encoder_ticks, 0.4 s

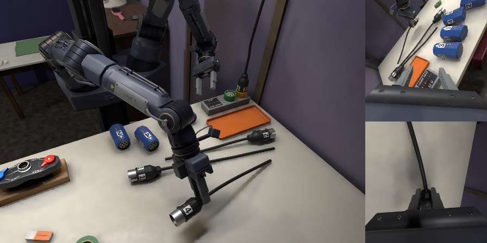R joints -7 75 16 32 -51 50 -62, 799 -95 73, 55 -2 -84, 84 -2 55, 23. L joints -24 49 -68 131 -69 -84 -22, 450 209 89, 69 -56 -45, -69 -35 -63, 62. Torso joints 465. Camera 1047 -342 646, -60 44 -67, 59 81 1
1970,2901,2229,2409,1470,2618,1341,23,1771,2605,1271,3542,1258,1095,1799,62,465

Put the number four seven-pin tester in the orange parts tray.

1952,2861,2228,2394,1505,2722,1421,0,1699,2615,1215,3471,1111,1130,1831,62,465
